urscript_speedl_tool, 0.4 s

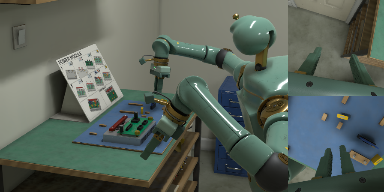R 65 592 2057, -9 99 -10, -39 6 92, 17. L 16 518 1222, -53 84 13, 25 0 97, 60. Camera 702, 0 29 96, 100 -1 0

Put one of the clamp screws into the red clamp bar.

speedl(in_tool([-0.130, 0.085, 0.062, -0.12, -0.22, 0.39]), a=5) # right
rq_move(216) # right
speedl(in_tool([0.000, 0.000, 0.000, 0.00, 0.00, 0.00]), a=5) # left
rq_move(117) # left
